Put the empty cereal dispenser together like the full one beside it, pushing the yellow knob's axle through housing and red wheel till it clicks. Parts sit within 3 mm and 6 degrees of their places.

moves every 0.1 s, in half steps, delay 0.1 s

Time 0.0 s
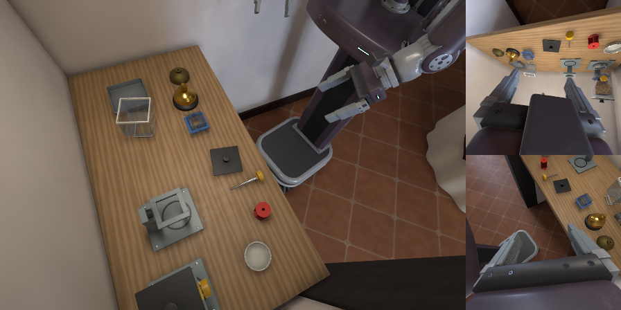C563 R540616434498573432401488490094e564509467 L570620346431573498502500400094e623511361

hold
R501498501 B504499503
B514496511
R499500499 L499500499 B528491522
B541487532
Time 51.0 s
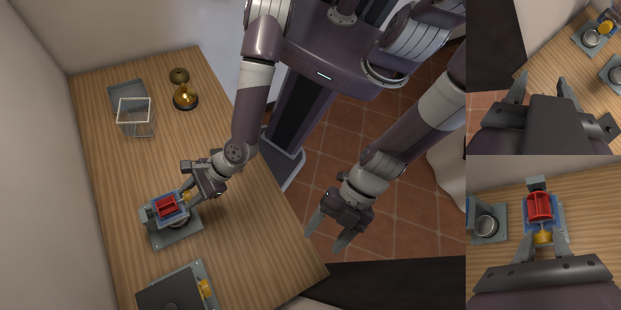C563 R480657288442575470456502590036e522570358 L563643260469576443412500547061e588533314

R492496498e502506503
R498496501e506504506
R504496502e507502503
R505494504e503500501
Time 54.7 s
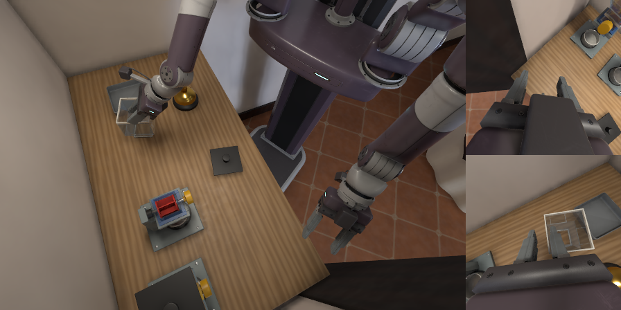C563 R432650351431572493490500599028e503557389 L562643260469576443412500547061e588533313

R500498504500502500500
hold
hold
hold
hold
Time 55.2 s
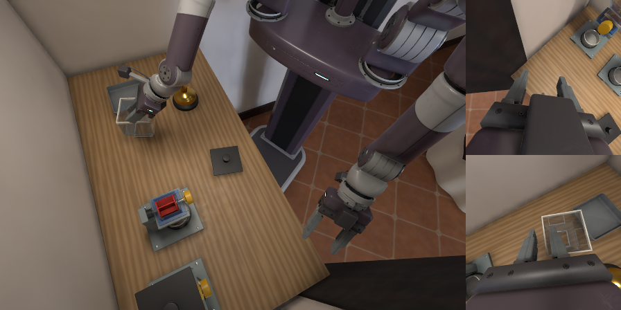C563 R432650351431572493490500600028e503556389 L562643260469576443412500547061e588533313

hold
R503498501
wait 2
R501500502
hold
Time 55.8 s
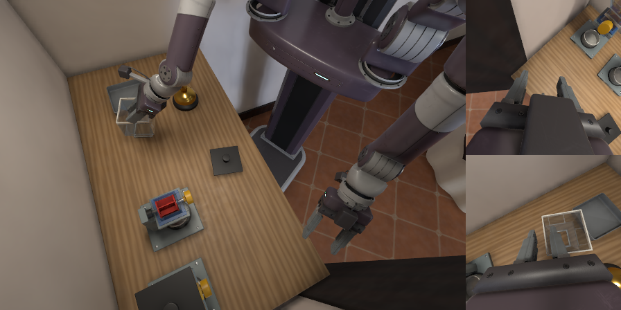C563 R433650351431572493490500600028e503557389 L562643260469576443412500547061e588533313

R498502501
R488518500
R479536501500502500500
R479542501
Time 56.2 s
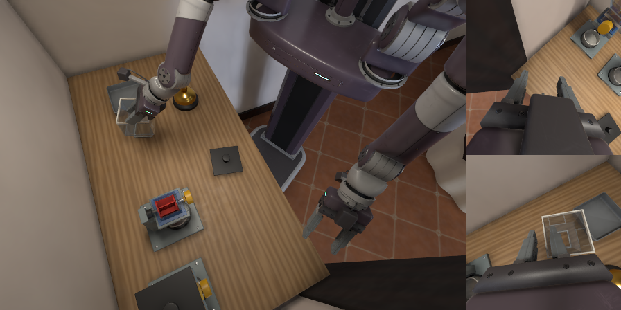C563 R429655351431572494491500600028e501560388 L562643260469576443412500547061e588533313

R486536499
R494522501
hold
hold
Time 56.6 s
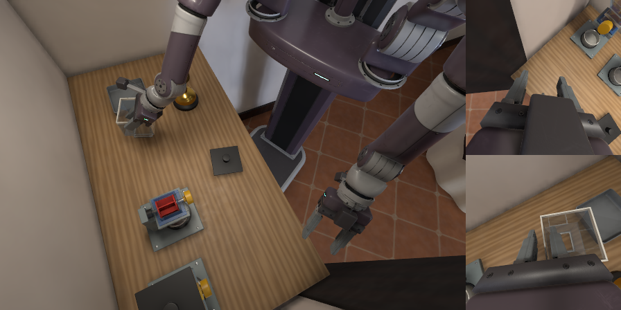C563 R428660350431572494491500600028e499565387 L562643260469576443412500547061e588533313

R501498502498500501472
hold
hold
hold
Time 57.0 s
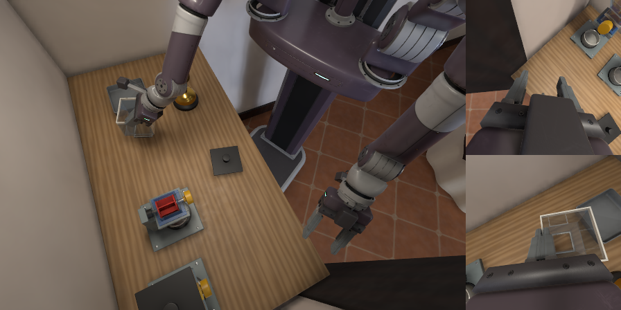C563 R428660350431572494491501600003e499565387 L562643260469576443412500547061e588533313

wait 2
R504468495
R510438485501498502500
R524424462499494503500
R540426438498492504500
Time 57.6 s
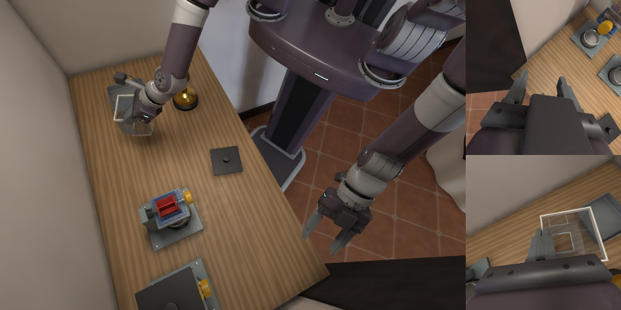C563 R431648345430571491489501599003e502558387 L562643260469576443412500547061e588533313

R549428423498490504500
R551432418495488503500
R551432418495488503500
R549428419495488503500
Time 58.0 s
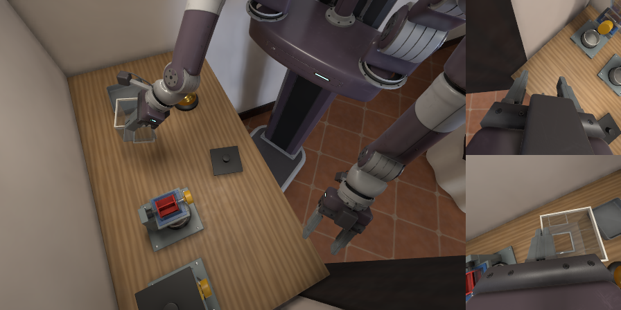C563 R442634328430569484481504598003e508549382 L562643260469576443412500547061e588533313

R550424421495488503500
R548424422495488503500
R548422424495488503500
R548424424495488503500
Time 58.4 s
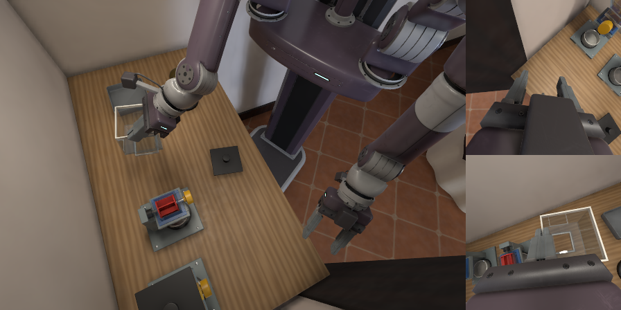C563 R451621314430568477474506596003e515542379 L562643260469576443412500547061e588533313

R550436421495488503500
R553452418493486504500
R552472417493486504500
R552490417494488501500
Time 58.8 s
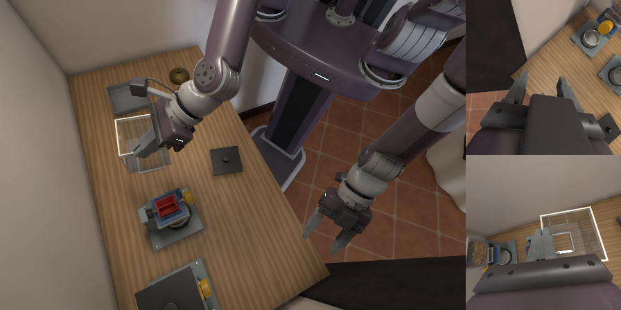C563 R462610296431565468466509593003e520541373 L562643260469576443412500547061e588533313

R553508421494488501500
R550520425494488501500
R541524440495490503500
R531522458497492502500
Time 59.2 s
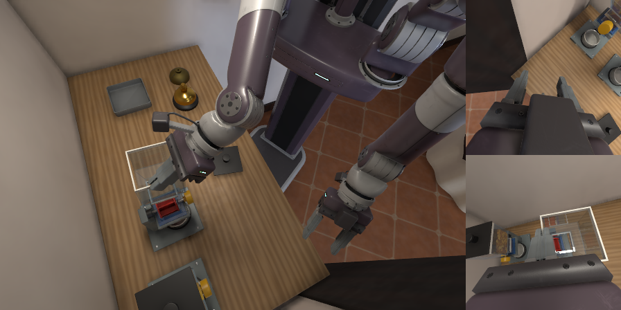C563 R473615279433563460458512590003e523549364 L562643260469576443412500547061e588533313

R519514477
R509506488
hold
hold
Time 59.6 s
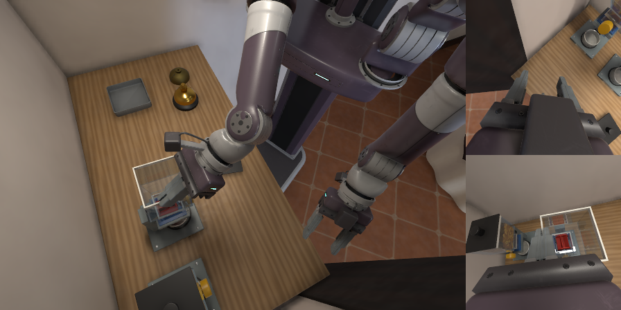C563 R475616276434563459457513589003e524552362 L562643260469576443412500547061e588533313

R500496504498500501500
hold
hold
hold
